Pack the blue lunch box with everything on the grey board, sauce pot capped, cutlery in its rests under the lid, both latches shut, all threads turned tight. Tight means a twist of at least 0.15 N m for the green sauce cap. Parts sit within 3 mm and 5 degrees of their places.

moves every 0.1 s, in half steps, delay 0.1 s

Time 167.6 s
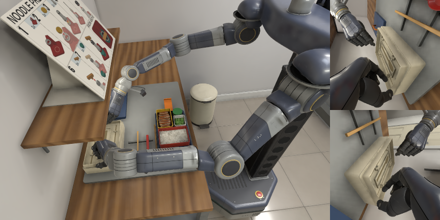C546 R426664394430571493510500400011t515528625i515565626m507543574r490540566l478539559e515619473 L431663341430571493510500400011t515471624i515435625m506457575r490460566l479461560e541639325

R504498501
R504502501 L502504500
R504516501 L502516500
R506526501t500504499i500497499 L504526501
R506524501t501509498i501492498m500500498r500500499l501500499 L504526501t501491498i501508498m500500498r500500499l500500499
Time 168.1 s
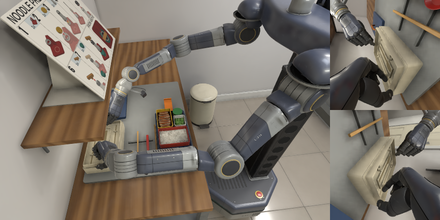C546 R426666394430571493510500400011t515528625i515565626m507543574r490540566l478539559e516620473 L431666341430571493510500400011t515471624i515435625m506457575r490460566l479461560e542639326

R504518503t500504499i500497499m499500500r499500500l501500500 L504518501t500499500i500502500m500500499r500500501l500501500
Rt501508498i501492498m500500498r500500499l501500499 L502508502t500490498i501509498m500500498r500500499l500500499
Rt501512496i502488496m500500497r500500497l500500498 Lt499503501i499497501m500500501r500500501l500500501
Rt501513496i502487496l501500497 Lt500496499i500504499m500500501r500500499l500499500
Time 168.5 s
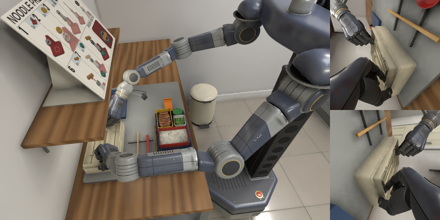C546 R426669394430571493510500400000t516536623i516557624m506543573r490540565l479539559e516623472 L431670341430571493510500400001t515465623i516441624m506457573r490460566l479461559e542641327

Rt501512496i502489496m500500497r500500497 Lt501490497i502510497m500500497r500500497l500499498
Rt502520491i503481491m500500497r500500497l501501498 Lt503479492i504520492m500500497l501500497
Rm500500497l500500498 Lt503477490i504522490m500500497r500500497l501500497
Rt502521490i503480490m500500497r500500497l500500498 L504500501t502483493i503516493m500500497r500500497l501499498
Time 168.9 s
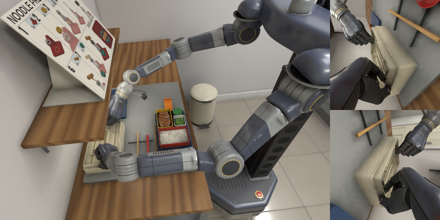C546 R426669394430571493510500400000t517541622i518553623m506543569r490540561l479540555e516623472 L431669341429571493510500400000t517460622i518447623m506457571r490460563l479461557e542641327

Rt501521490m500500497r500500497l500500498 Lt501481491i502518491m500500497r500500497l501500498
Rt501522490i502479489m500500497l500501498 Lm500500497l500500498
Rm500500497r500501498l500501498 Lt500479490i501519490m500500497r500500497l500500498
R502500500 Lt501481492i502518492m500500497l500500498
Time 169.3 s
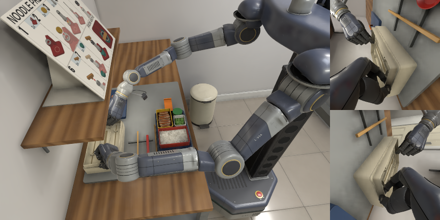C546 R426669394430571493510500400000t516541622i518553623m506544565r490540558l479540553e517623472 L431669341430571493510500400000t516459622i517447623m506456568r490460560l479460555e542641327

Lt501488496i502511496m500500497r500499497l500499498
Rt502522490m500501499r499501499l500501499 Lt502488496m500500497l500499498
Lt502485494i502515493m500499498
L502500500t502487495i502512495m500499498r499499499l500499499
Rr500501499 Lt502484493i503515493l500499499
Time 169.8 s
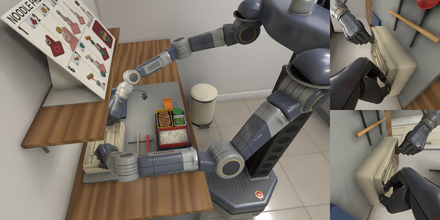C546 R426669394430571493510500400000t517541622i518553623m506544563r490541557l478541551e516623472 L431669341430571493510500401000t516459622i517447623m507456564r491459557l479459552e542641327

Lt502482492i503517492r499499499
R504494501 L504494501t502479490i503520489r500498499
R510476502 L512478504i502520489
R521454505 L523456508t501477490i502522489
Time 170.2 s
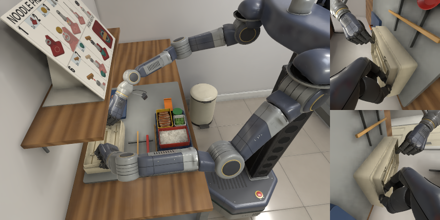C546 R427669394430571493510500400000t517541622i518553623m506545563r490542556l478541551e516623472 L432669341430571493510500401000t517459622i519447623m507455563r490458556l478458551e542641326

R546438513e501458555 L544440513t501482492i502517492
R568438519e507456568 L566440519t502488496i502510496
R579452525e515462569 L579452525t502486494i502513494
R585468526e522476564 L585466526t502483493i502516493
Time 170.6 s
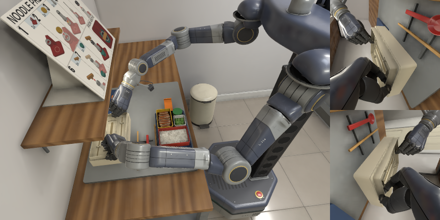C546 R437657397429570493510500400000t517541622i518553623m506545563r490542556l478541551e517615484 L442657344429570493510500401000t516460623i518447624m507455563r490457556l478458551e548646324

R589480526e527482561 L587480526t502480491i503519491
R591490527 L591490527t503477489i504521489
R591496527 L593496527
R593498527 L591498527t503476489i505522488
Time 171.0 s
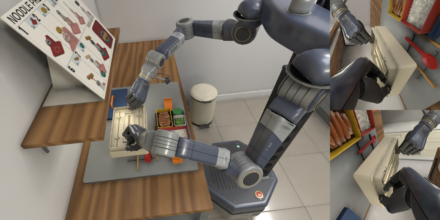C546 R457653403429570493510500400000t517541622i518553623m506545563r490542556l478541551e524610499 L462653350429570493510500401000t516459622i517447624m507455563r490457556l478458551e560655325

R593500525 L591500527
R591502525e542518541 L593502527
R591502525e544518539 L593504527
R591502527e547520536 L591504527
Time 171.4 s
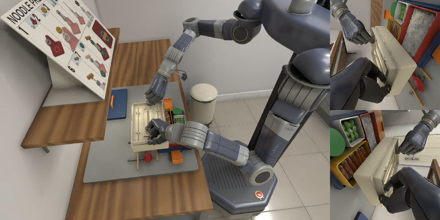C546 R477653409429570493510500400000t517541622i518553623m506545563r490542556l478541551e533614510 L482653355429570493510500401000t516459623i517447623m507455563r490457556l478458551e573664330

R589502524 L589502526
R581502523 L581502523
R564502518 L564502518
R543502511 L543502511
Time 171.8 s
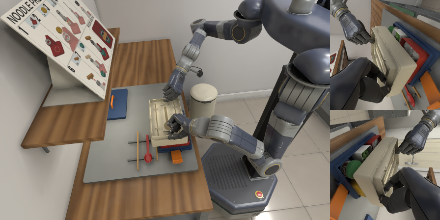C546 R495654414429570493510499400000t517541622i518553623m506545563r490542556l478541551e545620518 L500654361429570493510500401000t516459623i517447624m507455563r490457556l478458551e586670340

R522500503 L519502505
hold
L502500500
hold
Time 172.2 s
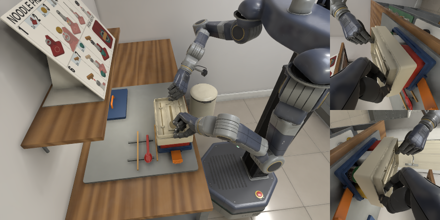C546 R499654415430571493510500400000t517541622i518553623m506545563r490542556l478541551e548621519 L504654362430571493510500401000t516459623i517447624m507455563r490457556l478458551e590671344

hold
hold
R502500498
Rt503522490r500501499 L502500498
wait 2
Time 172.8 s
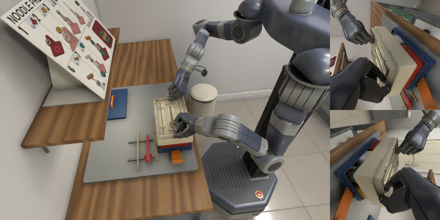C546 R499654415430571493510500400000t517541622i518553623m506545563r490543556l478541551e548621519 L504654362430571493510500400000t516459623i517447624m507455563r490457556l478458551e590671344

R502508498 L500508500
R500520498 L500520500
R500526500 L500526500
R502528500 L500528500
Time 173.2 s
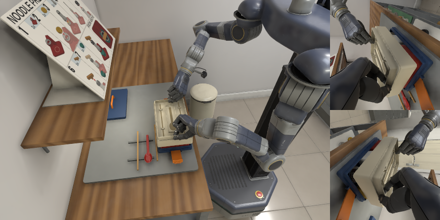C546 R499657415430571493510500400000t517541622i518553623m506545563r490543556l478541551e549623519 L504657362430571493510500400000t516459623i517447623m507455563r490457556l478458551e592672346

R502526500 L502528500
R502524500 L504526501
R502522498 L502522500
R502518498 L502518498
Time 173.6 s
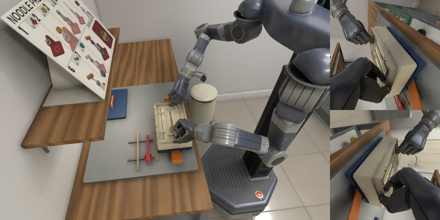C546 R499663415430571493510500400000t517541622i518553623m506545563r490543556l478541551e551627519 L504664362430571493510500400000t516459623i517447623m507455563r490457556l478458551e597672351

R502510498 L502510498
L502502500
hold
hold
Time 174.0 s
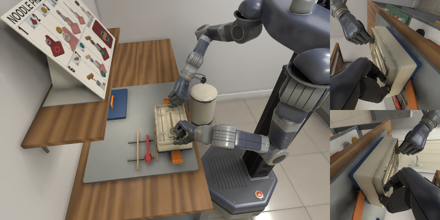C546 R499665415430571493510500400000t517541623i518553623m506545563r490543556l478541551e552629518 L504665362429570493510500401000t516459623i517447623m507455563r490457556l478458551e598672352

Rt502512495i501489495 Lt501488495i502512495
R500496498t501500500i500499500 L502500500t501500500i500501500
R496474497501506496500t500498500i500501500 L502498500t500502500i500499500
R491454493501512492500t500498500i500503500 L500494500t501500500
R480456487501524484500t499497500i500503500 L498476500501496496500t500500499i500499500
R471468479500534474500t499495500i499503500m500500502r500499502l500499501 L494458499502490490500t500501500i500497500
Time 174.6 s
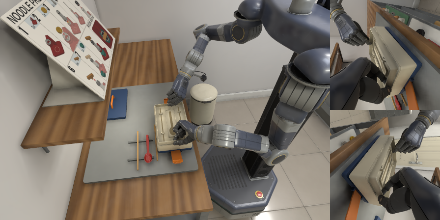C546 R498660414432573496505500400000t517539623i518555624m506545563r490543556l478541551e548627517 L504665362430571493510500400000t516462623i517446624m507455563r490457556l478458551e598672352

R467478477497540471500t499494501i499504501m500499506r500498504l500499503e431494440 L484460499505478481500t499503500i499496500
R465486478495540471500t498495501i498505501m500499504r500498507 L476474500506468473500t499506501m500501504r500502504l500501503e431482436
R465488480494540473500t499496501m500499507l501499506 L473484502509464471500i499496501e430478444
R467490481492540472500i499503501l500500504 L473490502511462469500t500504501i500496501m500501508r500502507l501502506
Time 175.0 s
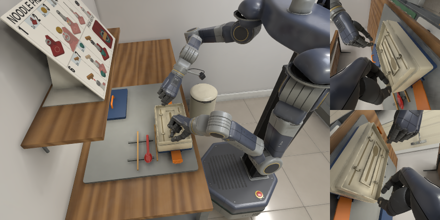C546 R491656410450586511477499403003t516533623i517560624m507544567r490541559l478540553e534626505 L500658362442580485525500403000t515464623i516442624m507456563r490457556l478458551e586670340

R467490481488540474500i499502501m500500505r500500502l500500503 L473494502513462470500t500503501i499497501l500501503
R464490482486540473500r500500502l500500502 L474494500517462472500r500500504l500500503
R464490482484540475500m500500502r500500502 L474496500519462473500m500500502r500500502l500500502
R466490484483540477500r500500502 L474496498520462475500i500499500m500500502r500500502
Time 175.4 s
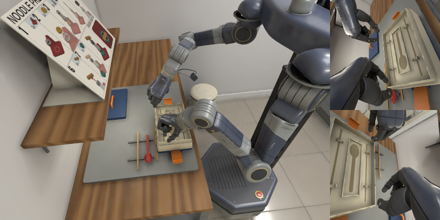C546 R484654406474595516449500414007t516531624i515563626m507543573r490541564l478540558e526626494 L495657362467592480552500414007t515469624i515438625m507457571r490459563l478460556e571665333

R466492484481540479500l501500501 L474496498522462477500m500500502r500500502
R466490484479540480500 L474496498522464477500m500500502l500500501
R468492487479540482500r500500501l500499501e491502478 L474496496524464477500m499499502
R468492487476540484500 L475496494526462480500
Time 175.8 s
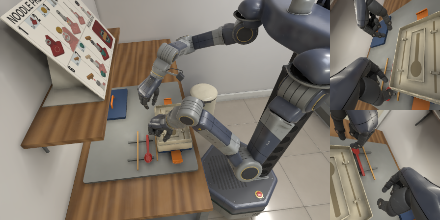C546 R476652402495600506425500434007t516531624i515563626m507543574r490541565l479540559e523627487 L490657361490599490574500433007t515469624i515437625m507457573r490459565l478460558e563660332

R468490487474540486500 L474498496527462482500l501501501
R470492487474540488500 L476498496529464486500
R470494487473540490500 L477498494530464489500
R470494487473540492500l501500500 L477498494530462489500
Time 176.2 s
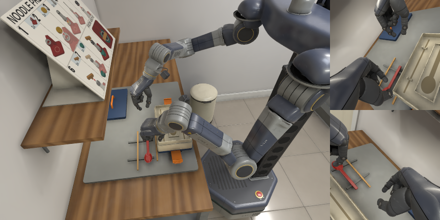C546 R469651399506599486408500460007t516531624i515563626m507543574r490540566l478539560e522629482 L484656361505599510590500456008t515469624i515437625m506456574r490459566l479461559e559658333

R470492487471540493500e504516486 L479498495530462491500
R472492487472538496500e506516489 L479500495532464493500
R479494491478532499500e506516489 L481504495531464495500
R487496492482522499500e506514491 L481512495531464499500
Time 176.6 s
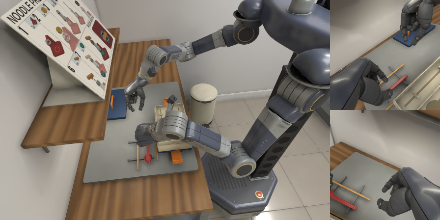C546 R462649395504593464401501489007t516531624i515563626m507543574r490540566l479539560e523633479 L479656361506593535599500483008t515469624i515437625m506456574r490459566l479461560e559659335

R495498495490512500500 L485540496528468500500
R498498500 L488568496522474501500
L494570499512484502500
L500556500
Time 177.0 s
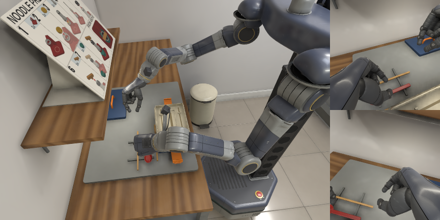C546 R460649393500590456400500500007t516531624i515563626m507543574r490540566l479539560e524635478 L474664360496584555600500507008t515469624i515437625m506456574r490459566l479461560e567665340

L502530500
L502508500500500500500
hold
hold
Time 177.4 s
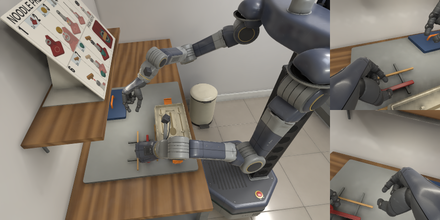C546 R460649393500590456400500500007t516531624i515563626m507543574r490540566l479539560e524635478 L474672360495583556600500510008t515469624i515437625m506456574r490459566l479461560e571667342

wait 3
L500496502
hold
L502498500
hold
hold
L502514500
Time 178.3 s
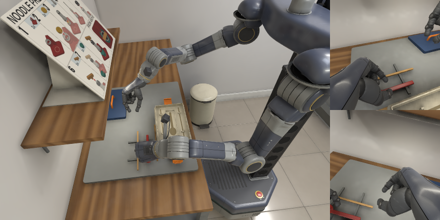C546 R460649393500590456400500500007t516531624i515563626m507543574r490540566l479539560e524635478 L474672360495583556600500510008t515469624i515437625m506456574r490459566l479461560e571666342

L504530501
L504530501
L502522500
L502512500
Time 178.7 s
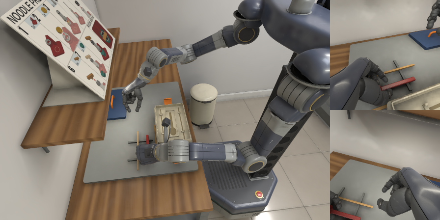C546 R460649393500590456400500500007t516531624i515563626m507543574r490540566l479539560e524635478 L474677360495583556600500510008t515469624i515437625m506456574r490459566l479461560e573667343

hold
hold
Lt500496500i500503500
Lt500495500i500504500
Lt500495500i500504500
